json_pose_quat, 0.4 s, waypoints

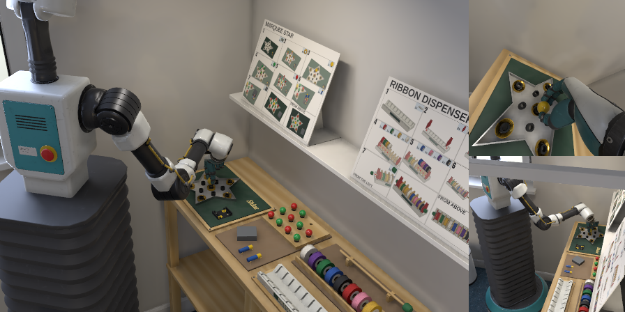R 532 -297 58, -1 0 -100, 90 45 -1, 21, tips 14 29 124, 24 65 126, 6 65 125, -10 43 56, -22 42 51. Base. Camera -1188 -743 1160, 85 18 -49, 21 -98 1
{"arm": {"position": [0.532, -0.297, 0.058], "rotation": [0.003, -0.527, -0.850, 0.004], "gripper": 0.021, "thumb": [0.014, 0.029, 0.124], "index": [0.024, 0.065, 0.126], "middle": [0.006, 0.065, 0.125], "ring": [-0.010, 0.043, 0.056], "little": [-0.022, 0.042, 0.051]}, "base": [0.000, 0.000, 0.000]}

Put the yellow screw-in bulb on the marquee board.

{"arm": {"position": [0.532, -0.296, 0.058], "rotation": [-0.001, -0.816, -0.578, 0.005], "gripper": 0.006, "thumb": [0.015, 0.041, 0.121], "index": [0.023, 0.058, 0.123], "middle": [0.006, 0.057, 0.122], "ring": [-0.010, 0.044, 0.055], "little": [-0.021, 0.040, 0.052]}, "base": [0.000, 0.000, -0.001]}
